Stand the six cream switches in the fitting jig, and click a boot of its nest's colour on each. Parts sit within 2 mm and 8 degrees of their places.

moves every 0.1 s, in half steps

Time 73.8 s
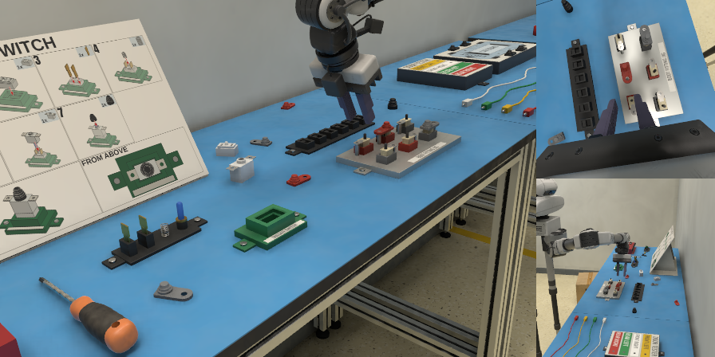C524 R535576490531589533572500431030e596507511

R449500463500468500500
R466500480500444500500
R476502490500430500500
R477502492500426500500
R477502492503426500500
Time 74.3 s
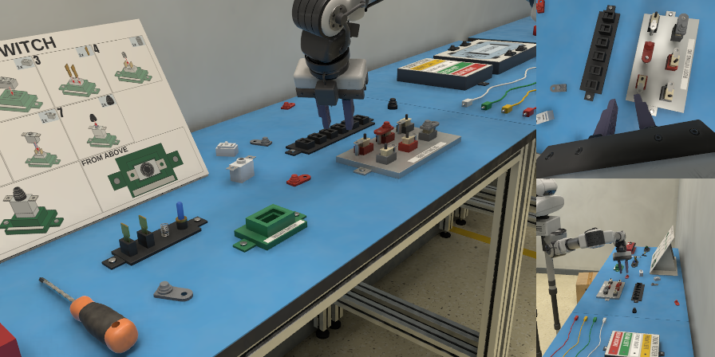C524 R525576484513589544596500472030e590507510

R479500491503426500500
R480500490501428502500
R479502488501428502500
R478502486501426502500
R479502485500426500500
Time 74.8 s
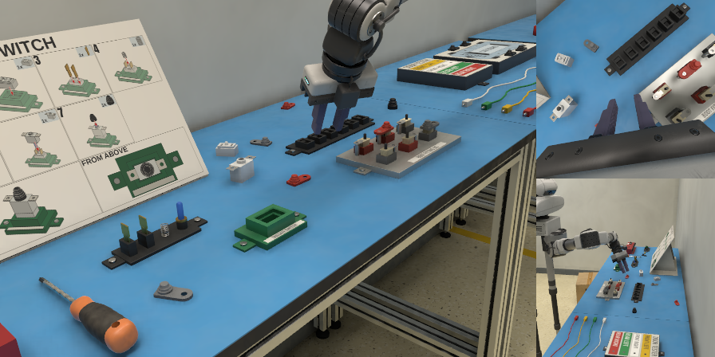C524 R520576482485588545595500531030e599508512

R479502485500428500500
R478504484500428503500
R480504482500426503500
R483504483500426503500
R484504482501426502500
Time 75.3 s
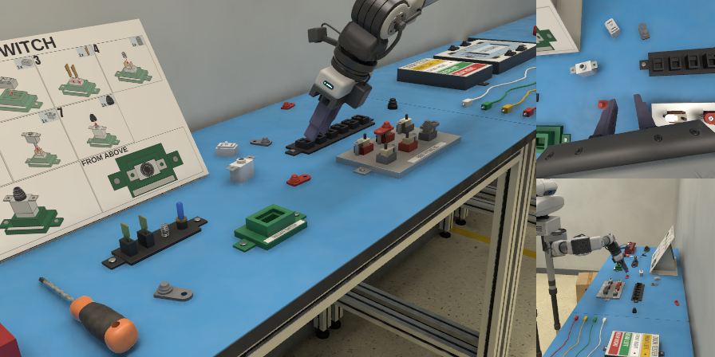C524 R514577477458587524550500587030e613513514

R483504480500428503500
R484504482500428503500
R486506481500426503500
R489506481500426503500
R490508483500426503500
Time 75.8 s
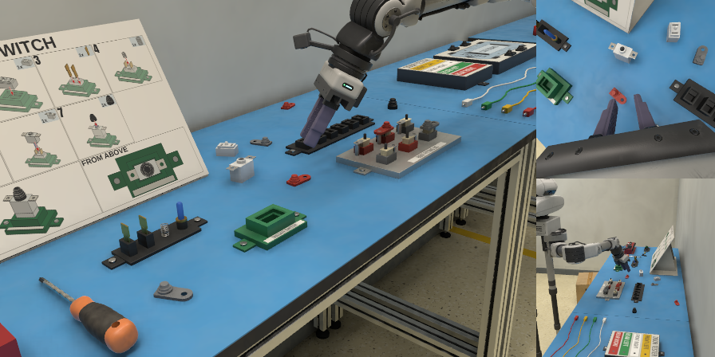C524 R511579472451587493486501599030e621522515

R490510483500426503500
R492514481500430503500
R494520485500444503500
R493526487501460502500
R495518494501478502500
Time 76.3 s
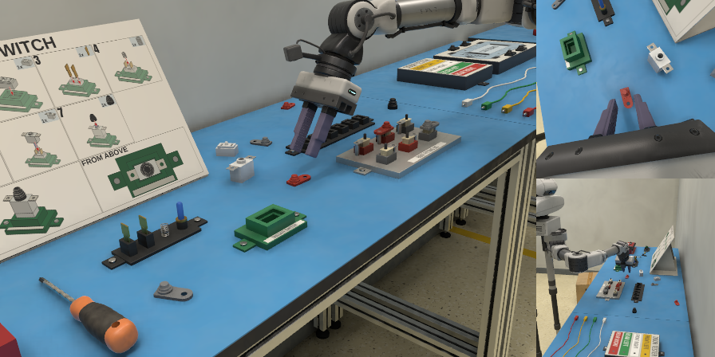C524 R509583468460586467437500578030e617533516

hold
R500500500500500500500
hold
R500502500
R498508497
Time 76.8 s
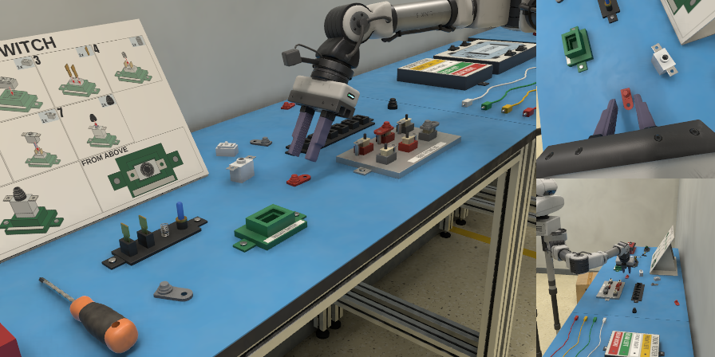C524 R508584468461586466434500576030e617534516

R494518495500498500500
R489530491
R487536489500498500497
R490532490500498500496
R491524491
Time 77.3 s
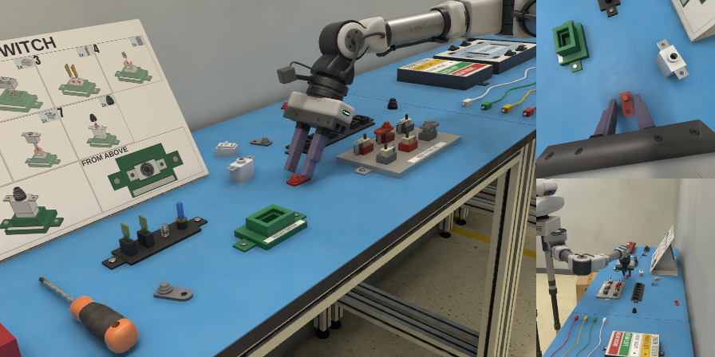C524 R506591466462586465433500574026e613537517

R495514496500500500497
hold
R500500500500500500497
R500500500
R500500500500500500497
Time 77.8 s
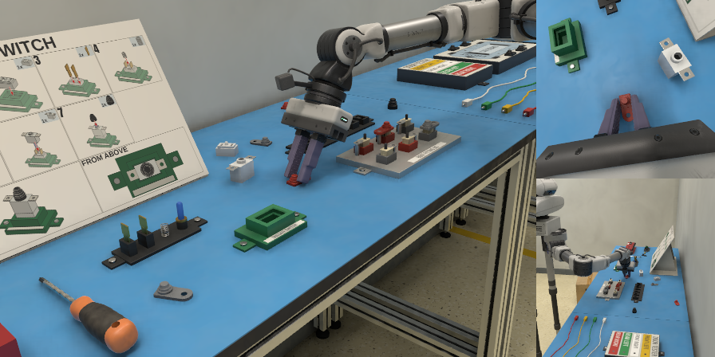C524 R505593465462586465433500574020e612538517

hold
R500496500
R500480500500500500497
R503460500
R511448505
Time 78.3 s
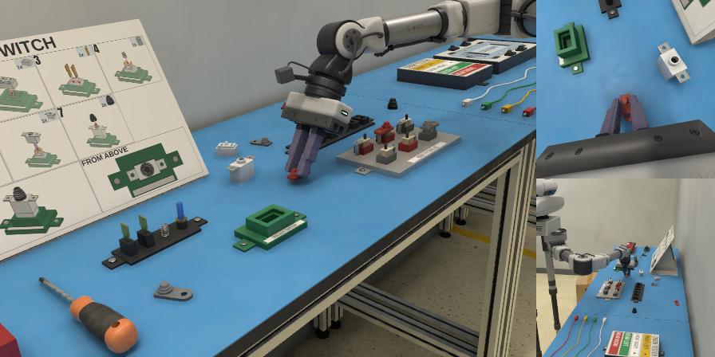C524 R505589465462586465433500574017e612536517

R519446509500498500500
R531452515
R541460520
R555470525500498500500
R567480531
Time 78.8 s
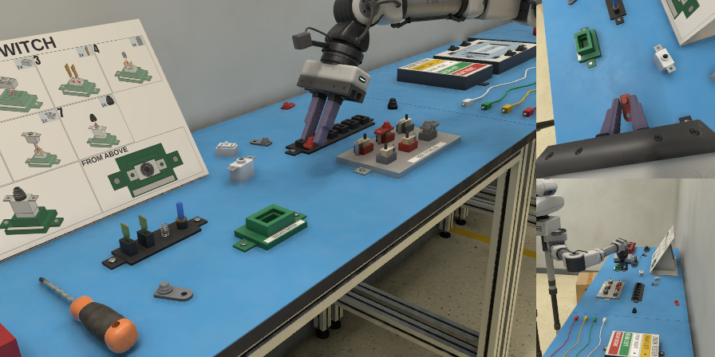C524 R515577469462586465432500573017e623532516

R584490538500496500500
R596496544
R610498549499496498500
R617500553499496498500
R615504553500496500500
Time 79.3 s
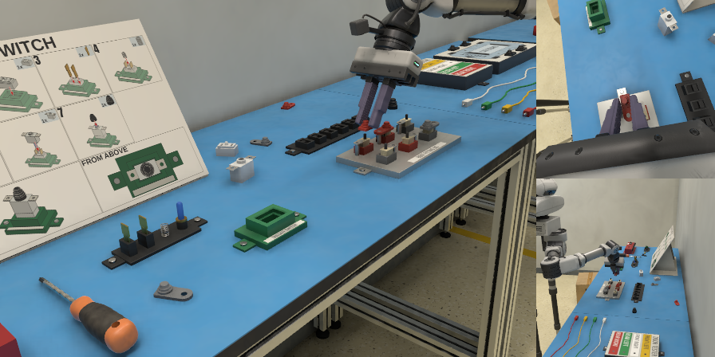C524 R541576481463586464430500572017e652536506

R603510547500496500500
R573516533
R541520520
R516516508
hold
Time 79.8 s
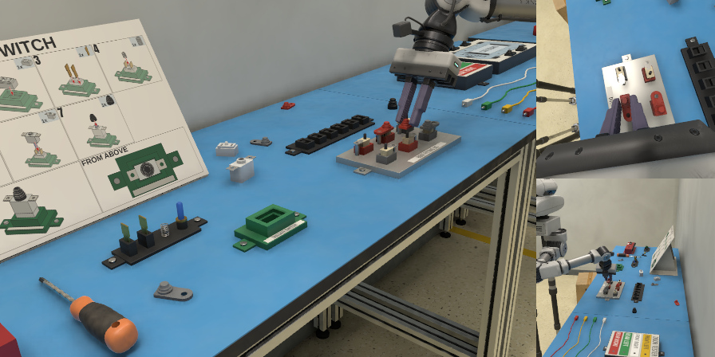C524 R557579489464586463429500570017e667541496

hold
hold
R504506502500498500491
R505512504500498500491
R505512504500498500491
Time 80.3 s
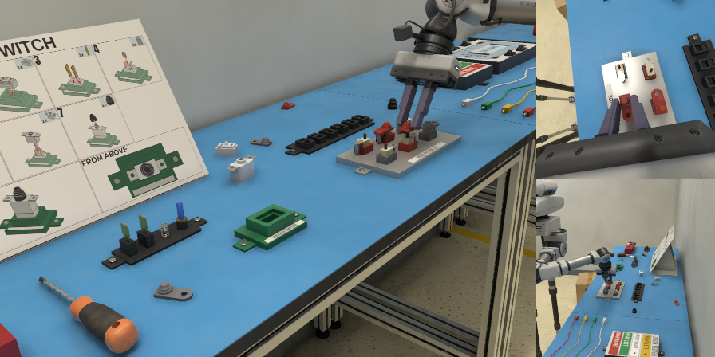C524 R558581489464586463428500570019e667542496

R501508502
R500506500
R500506500
R500506500
R500506500
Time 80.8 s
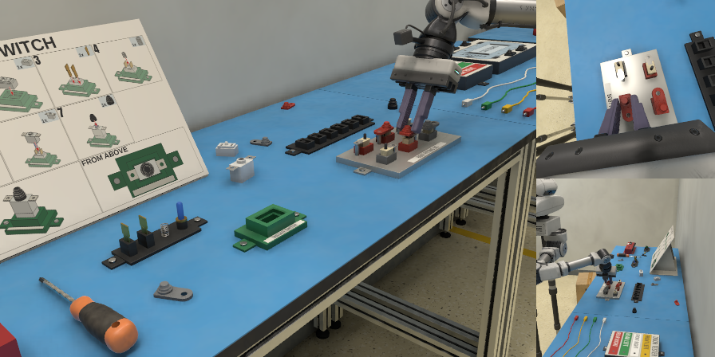C524 R558583489465586463428500569019e667543495

R500504500
hold
hold
R500504500
R500510500
R500512500
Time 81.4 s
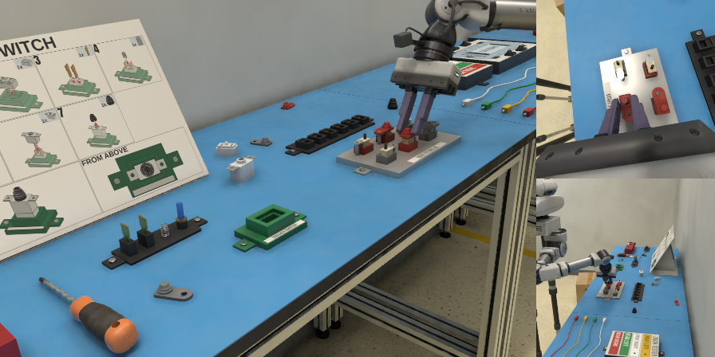C524 R558584489465586463428500569019e667543495

R500510500
R499512498
R499518498
R499524498
R499528498
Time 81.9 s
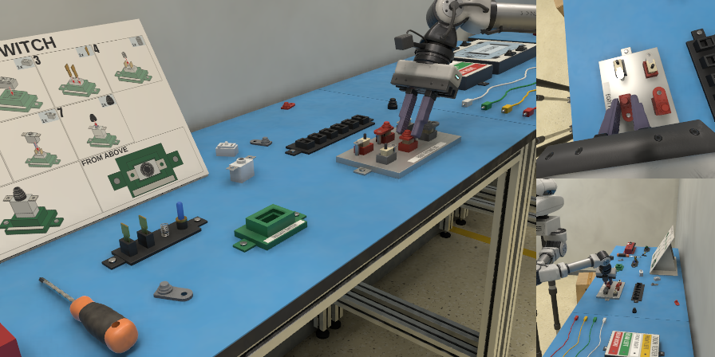C524 R558585489464585463428500569019e668544495

hold
hold
hold
R499516498
R499508498
R499502498
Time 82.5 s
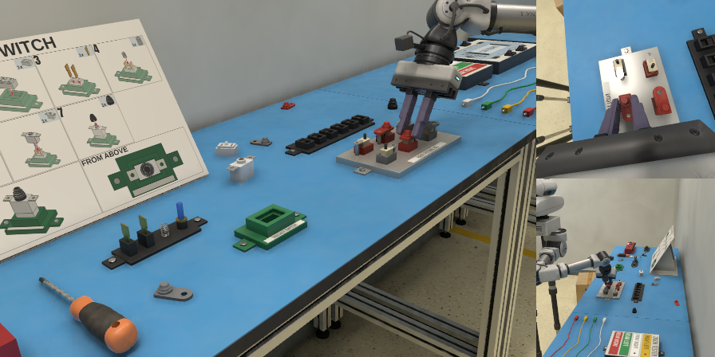C524 R558585489464585463428500569020e668544495

R500500500502500499510
R500500500500500500500
hold
hold
hold
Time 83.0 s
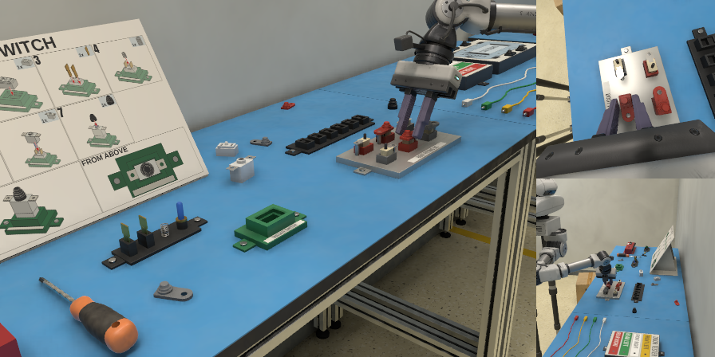C524 R558585489464586463428500569029e668544495

hold
hold
hold
R498482501
R494466502500502500500
R477462506500508500500
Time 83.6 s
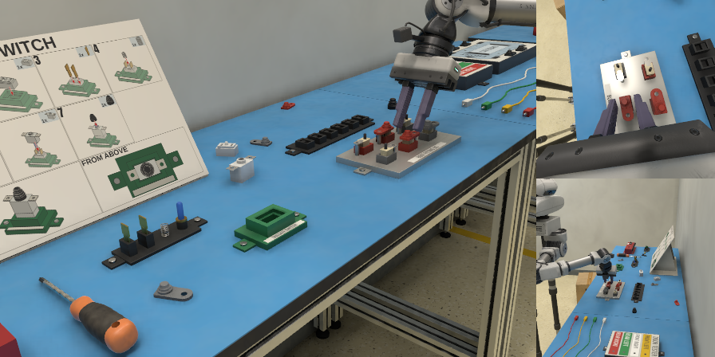C524 R557580490464586463429500570030e667542496

R455468516500516500500
R423478531498536501500
R399486541498556501500
R381494547498570501500
R374498551500576503500e418450544
